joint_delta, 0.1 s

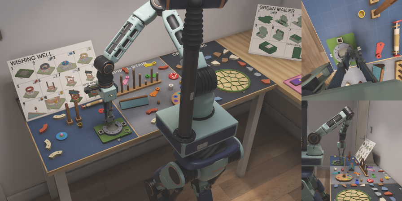R joints 2 48 64 122 -60 50 8, 293 305 871, 0 1 -100, 100 1 0, 19. Torso joints 355. Base. Camera -903 734 1957, 69 -38 -62, -48 -88 0

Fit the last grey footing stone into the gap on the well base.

R491508486503481493516481 T502 B500500500
